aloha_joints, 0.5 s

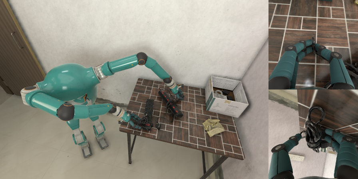R joints 134 3 -106 83 37 -42 -13, 465 332 54, 51 62 -60, -86 43 -29, 65, tips 0 -42 146, 12 41 147, -12 41 147. L joints -28 129 -25 73 -110 -11 8, 413 813 30, 45 46 -77, 71 -70 -1, 2, tips 0 10 145, 12 -10 147, -12 -7 146. Torso joints 356. Camera 977 -9 972, -63 37 -68, 51 86 0
[-0.490, 2.250, -0.442, 1.269, -1.916, -0.190, 0.136, 0.01, 0.000, 0.010, 0.145, 0.012, -0.010, 0.147, -0.012, -0.007, 0.146, 2.331, 0.049, -1.844, 1.442, 0.646, -0.738, -0.220, 0.52, 0.000, -0.042, 0.146, 0.012, 0.041, 0.147, -0.012, 0.041, 0.147, 0.356]

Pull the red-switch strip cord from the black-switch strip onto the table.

[-0.489, 2.248, -0.441, 1.269, -1.917, -0.188, 0.131, 0.69, 0.000, 0.056, 0.144, 0.012, -0.049, 0.146, -0.012, -0.047, 0.146, 2.331, 0.049, -1.844, 1.442, 0.645, -0.738, -0.219, 0.39, 0.000, -0.033, 0.146, 0.012, 0.032, 0.147, -0.012, 0.032, 0.147, 0.356]
